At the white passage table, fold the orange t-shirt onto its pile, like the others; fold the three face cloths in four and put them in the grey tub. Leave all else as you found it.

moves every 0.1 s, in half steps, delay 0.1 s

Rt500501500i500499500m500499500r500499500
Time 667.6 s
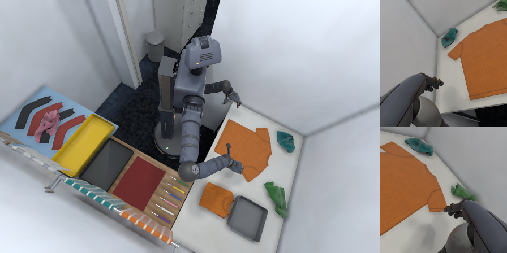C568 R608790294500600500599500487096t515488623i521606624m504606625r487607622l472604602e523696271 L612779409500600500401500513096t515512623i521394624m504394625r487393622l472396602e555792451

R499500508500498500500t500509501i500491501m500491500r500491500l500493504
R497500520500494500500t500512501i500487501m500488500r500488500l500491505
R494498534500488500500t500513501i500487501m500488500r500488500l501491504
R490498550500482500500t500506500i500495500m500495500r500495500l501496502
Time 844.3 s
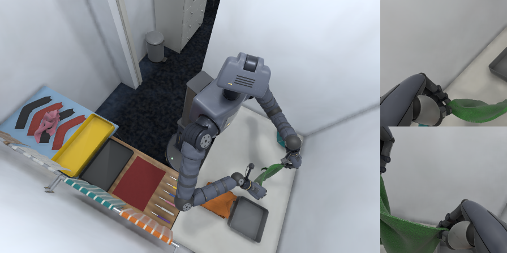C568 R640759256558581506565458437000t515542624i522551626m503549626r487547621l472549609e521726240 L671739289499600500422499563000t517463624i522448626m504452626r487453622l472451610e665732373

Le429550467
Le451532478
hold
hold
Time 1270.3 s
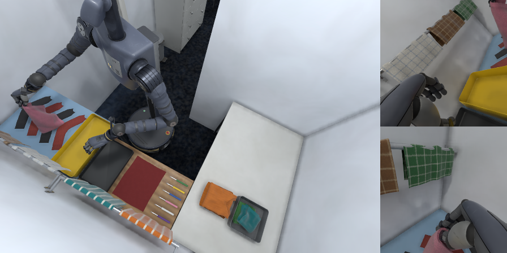C568 R274761370483583447402483503000t513541625i522551626m503550626r488547622l473549609e335737470 L385770313463587468583547530046t515484624i521422625m504423625r487422621l472420609e499752358

hold
hold
hold
hold
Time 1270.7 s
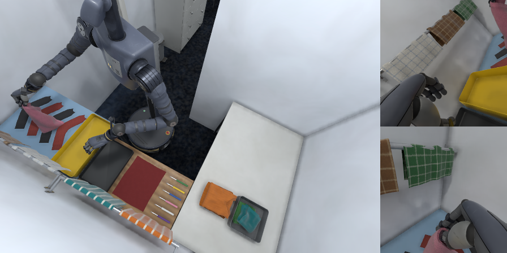C568 R274761370483583447402483503000t513541625i522551626m503550626r488547622l473549609e335737470 L385770313463587468583547530046t515484624i521422625m504423625r487422621l472420609e499752358

hold
hold
hold
hold
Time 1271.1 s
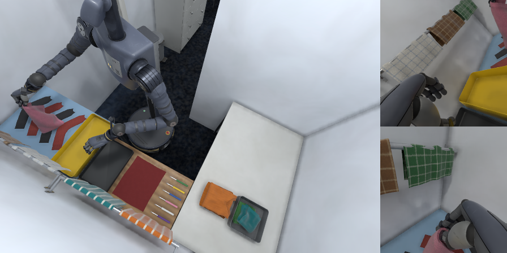C568 R274761370483583447402483503000t513541625i522551626m503550626r488547622l473549609e335737470 L385770313463587468583547530046t515484624i521422625m504423625r487422621l472420609e499752358

hold
hold
hold
hold
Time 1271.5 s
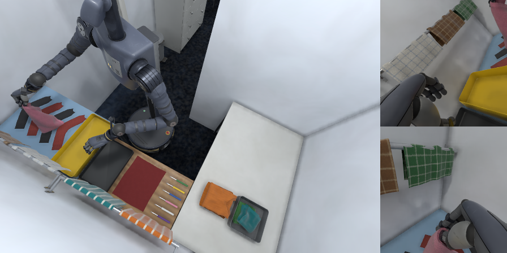C568 R274761370483583447402483503000t513541625i522551626m503550626r488547622l473549609e335737470 L385770313463587468583547530046t515484624i521422625m504423625r487422621l472420609e499752358

hold
hold
hold
hold
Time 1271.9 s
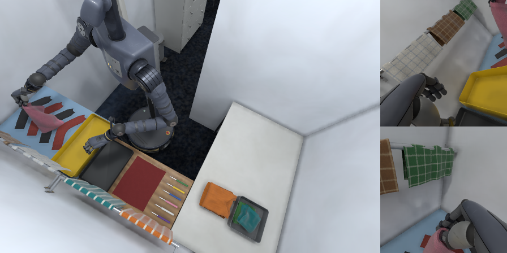C568 R274761370483583447402483503000t513541625i522551626m503550626r488547622l473549609e335737470 L385770313463587468583547530046t515484624i521422625m504423625r487422621l472420609e499752358

hold
hold
hold
hold
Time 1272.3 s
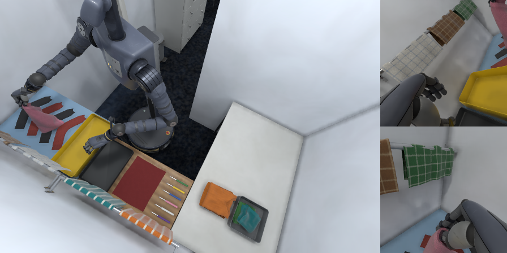C568 R274761370483583447402483503000t513541625i522551626m503550626r488547622l473549609e335737470 L385770313463587468583547530046t515484624i521422625m504423625r487422621l472420609e499752358

hold
hold
hold
hold
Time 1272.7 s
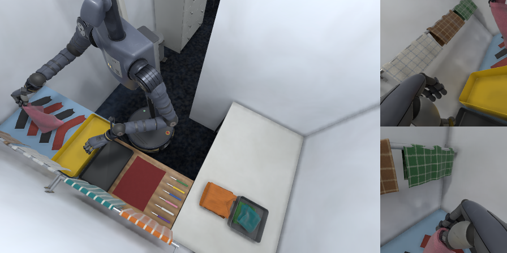C568 R274761370483583447402483503000t513541625i522551626m503550626r488547622l473549609e335737470 L385770313463587468583547530046t515484624i521422625m504423625r487422621l472420609e499752358

hold
hold
hold
hold
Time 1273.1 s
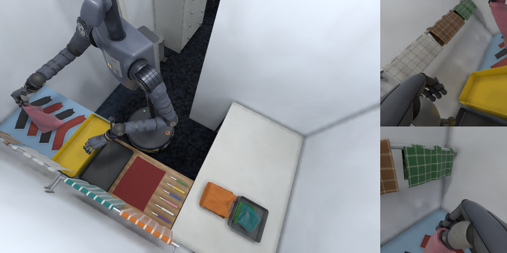C568 R274761370483583447402483503000t513541625i522551626m503550626r488547622l473549609e335737470 L385770313463587468583547530046t515484624i521422625m504423625r487422621l472420609e499752358

hold
R500490500501500503500
R500478500500498504500
R501466498500494506500
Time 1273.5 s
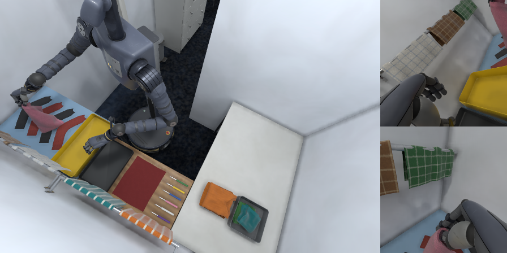C568 R274759370483583447402481503000t513541625i522551626m503550626r488547622l473549609e335736470 L385770313463587468583547530046t515484624i521422625m504423625r487422621l472420609e499752358

R503456497501492509500
R508444496500492513500
R510438495499492515500e485482512
R513436494499490515500
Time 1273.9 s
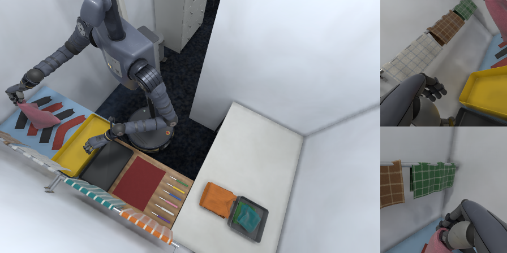C568 R274749369479582446404474498000t513541625i522551626m503550626r488547622l473549609e333734471 L385770313463587468583547530046t515484624i521422625m504423625r487422621l472420609e499752358

R515438493499488515500
R518446492499486515500
R520454492498482516500
R524454492498480516500
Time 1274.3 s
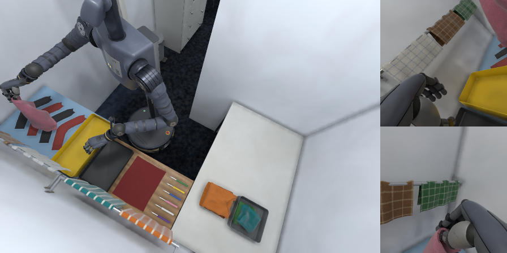C568 R278736367475578443408463489000t513541624i522551626m503550626r488547622l473549609e330730474 L385770312463587468583547530046t515484624i521422625m504423625r487422621l472420609e499752358

R531454490498480516500
R536454488498480518500
R542456486498480518500e492482516
R546460485496480516500
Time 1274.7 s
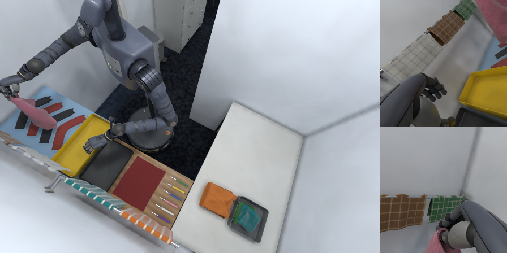C568 R285726365474574438417450476000t513541624i522550626m503550626r488547622l473549609e328727477 L385770313463587468583547530046t515484624i521422625m504423625r487422621l472420609e499752358

R546466485496480516500
R546476485498480516500
R548482486496478516500
R552486487495478513500
